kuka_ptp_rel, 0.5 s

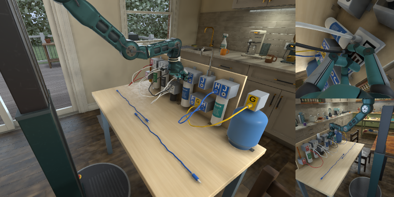R joints 9 41 60 0 -100 -9, 681 -80 247, 65 0 -76, 76 0 65, 27, tips 0 29 107, 15 9 152, -16 9 152. Torso joints 839. Base. Camera 7 -735 579, 47 75 -46, 85 -53 0

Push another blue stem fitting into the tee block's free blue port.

PTP_REL {A1 -0.51, A2 -11.07, A3 25.44, A4 0.18, A5 -10.40, A6 7.31}
GRIP(27.0)
